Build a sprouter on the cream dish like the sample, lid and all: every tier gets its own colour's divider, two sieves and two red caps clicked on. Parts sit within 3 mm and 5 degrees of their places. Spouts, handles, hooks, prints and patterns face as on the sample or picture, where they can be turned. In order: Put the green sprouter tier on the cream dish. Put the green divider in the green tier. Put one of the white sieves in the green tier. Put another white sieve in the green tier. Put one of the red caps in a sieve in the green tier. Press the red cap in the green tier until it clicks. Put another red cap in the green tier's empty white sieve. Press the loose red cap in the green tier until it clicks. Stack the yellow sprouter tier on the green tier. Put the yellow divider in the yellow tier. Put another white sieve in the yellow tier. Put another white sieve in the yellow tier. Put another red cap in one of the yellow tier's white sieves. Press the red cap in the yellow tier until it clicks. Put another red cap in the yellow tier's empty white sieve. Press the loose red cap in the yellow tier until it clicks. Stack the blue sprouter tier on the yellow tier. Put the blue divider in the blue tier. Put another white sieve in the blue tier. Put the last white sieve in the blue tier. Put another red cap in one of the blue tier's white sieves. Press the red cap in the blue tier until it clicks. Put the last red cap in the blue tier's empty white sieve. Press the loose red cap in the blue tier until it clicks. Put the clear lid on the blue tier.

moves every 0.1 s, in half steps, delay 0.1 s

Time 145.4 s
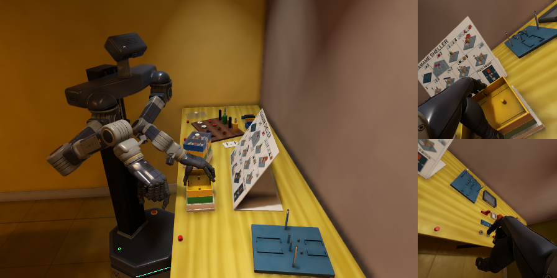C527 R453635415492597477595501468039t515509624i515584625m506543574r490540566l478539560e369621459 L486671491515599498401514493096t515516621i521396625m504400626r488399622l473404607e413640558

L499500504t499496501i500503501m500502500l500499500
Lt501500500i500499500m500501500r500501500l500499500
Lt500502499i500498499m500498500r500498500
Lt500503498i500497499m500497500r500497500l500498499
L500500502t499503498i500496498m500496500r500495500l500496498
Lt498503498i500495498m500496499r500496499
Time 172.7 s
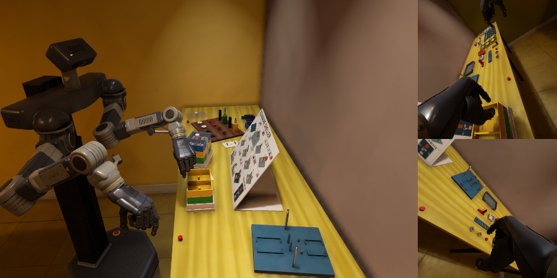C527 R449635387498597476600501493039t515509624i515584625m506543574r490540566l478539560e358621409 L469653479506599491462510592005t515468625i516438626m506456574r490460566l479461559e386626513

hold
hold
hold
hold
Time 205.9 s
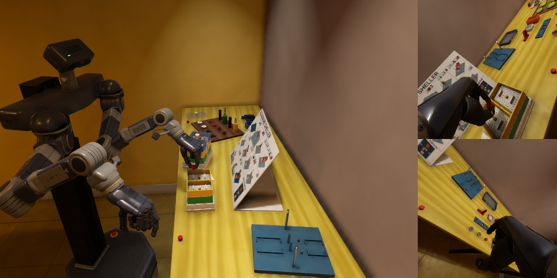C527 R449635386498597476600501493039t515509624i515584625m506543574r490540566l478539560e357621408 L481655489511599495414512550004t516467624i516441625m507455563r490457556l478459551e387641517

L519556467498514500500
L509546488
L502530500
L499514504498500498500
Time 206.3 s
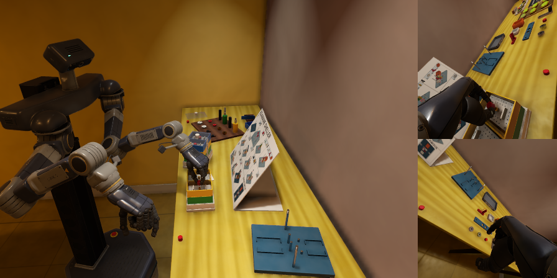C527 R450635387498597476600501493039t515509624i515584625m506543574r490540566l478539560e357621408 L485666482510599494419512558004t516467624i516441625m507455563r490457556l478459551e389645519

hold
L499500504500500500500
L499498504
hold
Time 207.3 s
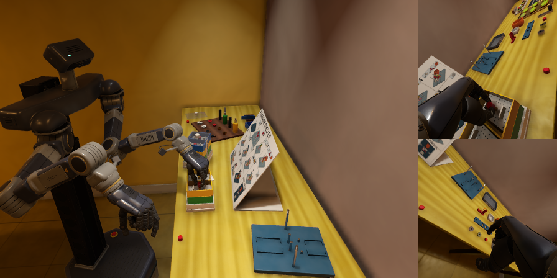C527 R449635387498597476600501493039t515509624i515584625m506543574r490540566l478539560e357621408 L485667482511599493420513558004t516467624i516441625m507455563r490457556l478459551e389646519

L499502504496500501500
L499506504
L499510504e500498500
L498512502
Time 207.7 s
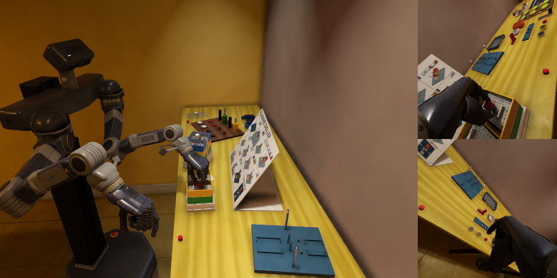C527 R449635387498597476600501493039t515509624i515584625m506543574r490540566l478539560e357621408 L485668482510599491419514558004t516467624i516441625m507455563r490457556l478459551e389646519

L498510502
L498506502
hold
hold
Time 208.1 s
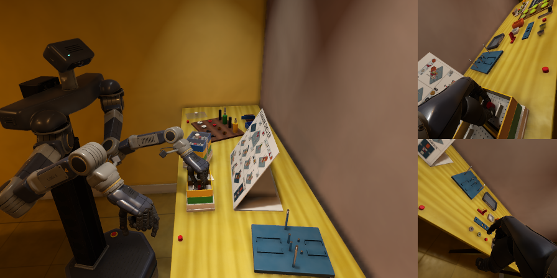C527 R449635387498597476600501493039t515509624i515584625m506543574r490540566l478539560e357621408 L485670482510599490419514558004t516467624i516441625m507455563r490457556l478459551e388647519

hold
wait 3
L499500504t501494498i501506498
Lt500499500i500501500
Lt500502500i500499500
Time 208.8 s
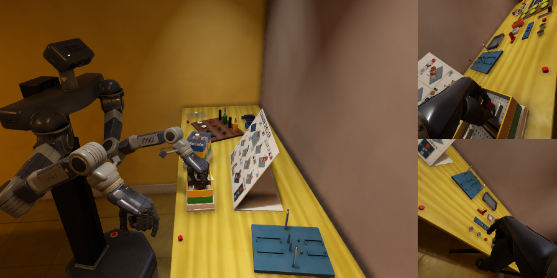C527 R449635387498597476600501493039t515509624i515584625m506543574r490540566l478539560e357621408 L485671482510599491419514558005t516467624i516440625m507455563r490457556l478459551e389647519

L498496502t500503500i500497500
L498484502t500504500i500496500
L500474502
L507474497502500502500i500497500m500500502r500501502l500501502
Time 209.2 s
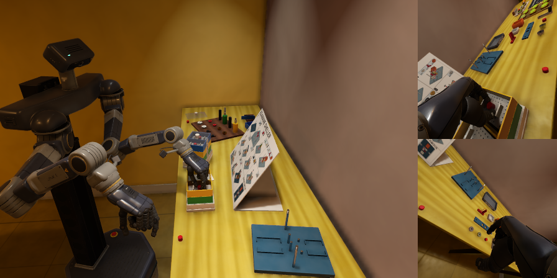C527 R449635387498597476600501493039t515509624i515584625m506543574r490540566l478539560e357621408 L485669482510599491419514558010t516471624i516437626m507455563r490457556l478459551e389646519

L512482490505500505500m500500504r500502506l500501503
L515494489507500506500m500501505r500501504l501503504
L513502488505500503500i499499500m499501508r500503504l501501505
L507510495t499500500r500502504
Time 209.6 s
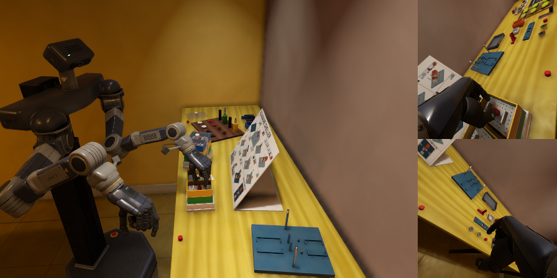C527 R449635387498597476600501493039t515509624i515584625m506543574r490540566l478539560e357621408 L488666480507600494419509558012t516472624i516434625m507455566r490459560l478460554e393642519

L500514502m500499504
L495520505m500500502l500500502
L495530505m500500502r500500502
L497538505r500499501
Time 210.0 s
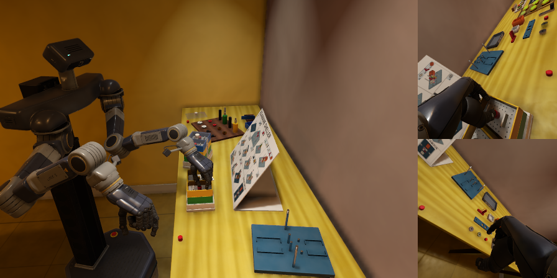C527 R449635387498597476600501493039t515509624i515584625m506543574r490540566l478539560e357621408 L488667480507600494419509558010t515470624i515434626m506456573r490461564l479461558e394642519

L499544506t499503501r500499501
L499544504
Lt500506502
L502544502t500507503
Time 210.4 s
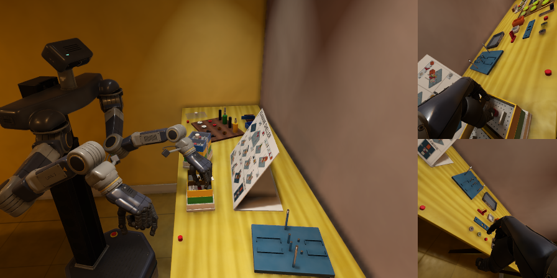C527 R449635387498597476600500493039t515509624i515584625m506543574r490540566l478539560e358621408 L487668480507600494419509558008t515468623i515434626m506456574r490460565l478461559e394643519

L502542502502502502500t500508503
L503532503t500509503
L504520501t500510503e498502500
L504506499t499511503e499494496
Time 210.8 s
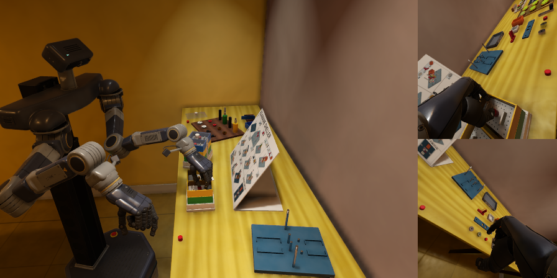C527 R449635387498597476600501493039t515509624i515584625m506543574r490540566l478539560e358621408 L488668480506600495419508558010t516470624i515434626m506456574r490460565l478461559e395642519

L502492500t499510502
L499482504
L495474505t499503500
L493480503t500496499
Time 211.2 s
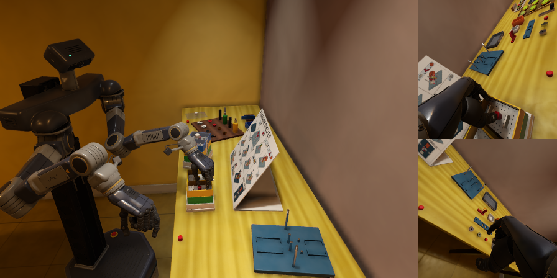C527 R450635386498597476600501493039t515509624i515584625m506543574r490540566l478539560e357621408 L489665480506600495419508558019t515479626i515434626m506456574r490460565l478461559e395640518

Lt500494499r500500501
hold
Lt500497499
hold
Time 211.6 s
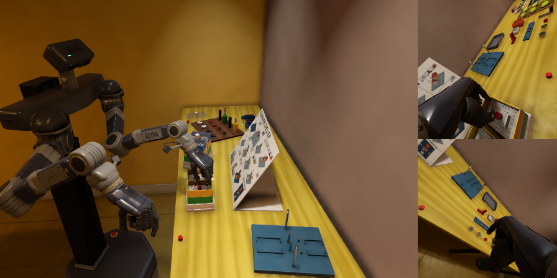C527 R450635386498597476600501493039t515509624i515584625m506543574r490540566l478539560e357621408 L489664479506600495419508558013t515473625i515434626m506456574r490460566l478461559e395639518

R497498503
L496490507500498500500
L493478515500496500500
L486468536500490500500t500502500i500498500
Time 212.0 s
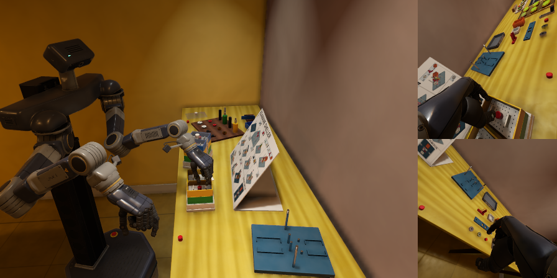C527 R449635387498597476600501493039t515509624i515584625m506543574r490540566l478539560e357621408 L488662481506600495418508557012t515473624i515434626m506456574r490460566l478461559e395639518

L477468569500482500500
L468474591500476498500e462514496
L464478601500472498500
L463484603500472500500
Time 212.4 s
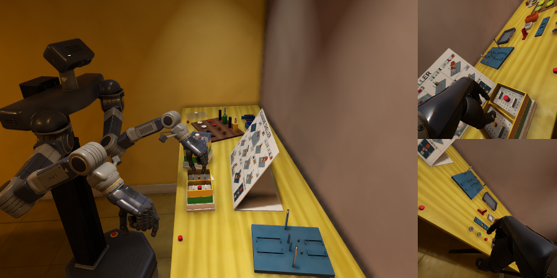C527 R449635387498597476600501493039t515509624i515584625m506543574r490540566l478539560e357621408 L482656498508600496410509542015t515474624i515432626m506456574r490460566l478461559e387642517

L465488603500472500500
L465488603502472500500e477514501
L465488603502472500500e482508500
L463488603500472500500
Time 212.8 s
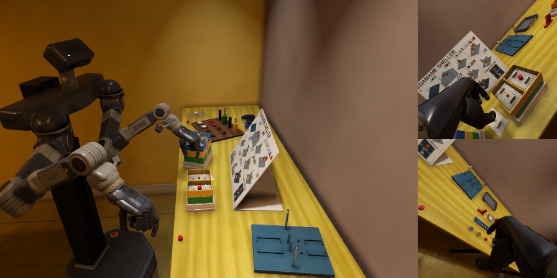C527 R449635387498597476600501493039t515509624i515584625m506543574r490540566l478539560e357621408 L474653520510600497403510522015t515474624i515432626m506456574r490460566l478461559e381646517

L463488605500470500500
L465488605502470500500
L467492603502472500500e503502503
L469494604500472500500e510498502
